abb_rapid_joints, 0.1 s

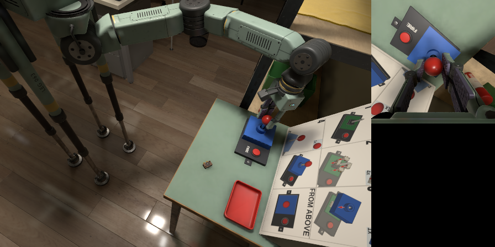R joints -50 99 87 68 83 96 119, 833 164 106, 0 0 -100, -67 74 0, 33. Torso joints 591. Base. Camera 757 -349 617, -23 55 -80, 87 49 8
MoveAbsJ [-49.6,99.0,86.8,68.2,82.9,96.1,118.9], vmax, fine, tool0;
g_MoveTo 33.4;
Set_torso [591.0];
Set_base [0.0,0.0,0.0];

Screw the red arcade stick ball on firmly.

MoveAbsJ [-49.7,98.6,86.2,68.3,83.3,96.5,138.3], vmax, fine, tool0;
g_MoveTo 1.9;
Set_base [0.1,-0.1,0.0];
